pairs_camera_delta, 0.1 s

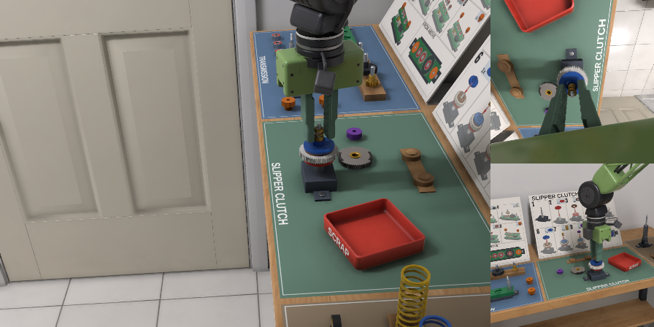R 108 -36 911, 6 85 53, -97 17 -17, 20. Camera 534, -6 -85 -53

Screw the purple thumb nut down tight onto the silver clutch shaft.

position x=-1 y=-12 z=-7
